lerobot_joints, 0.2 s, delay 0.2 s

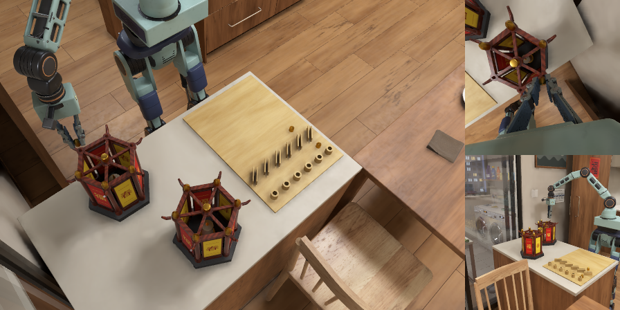R joints 66 38 8 83 -3 56 -39, 322 -499 262, 6 -2 -100, -34 -94 0, 16. Torso joints 437. Base. Camera 1043 -599 1190, -37 37 -85, 66 75 4
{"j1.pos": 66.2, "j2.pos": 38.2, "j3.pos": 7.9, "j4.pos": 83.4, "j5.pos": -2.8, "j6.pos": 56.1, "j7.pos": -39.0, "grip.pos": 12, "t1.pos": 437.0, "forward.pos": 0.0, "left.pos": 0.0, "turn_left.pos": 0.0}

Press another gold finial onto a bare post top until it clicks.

{"j1.pos": 66.3, "j2.pos": 38.9, "j3.pos": 7.7, "j4.pos": 84.4, "j5.pos": -2.9, "j6.pos": 53.9, "j7.pos": -39.2, "grip.pos": 6, "t1.pos": 437.1, "forward.pos": 0.1, "left.pos": -0.2, "turn_left.pos": 0.0}
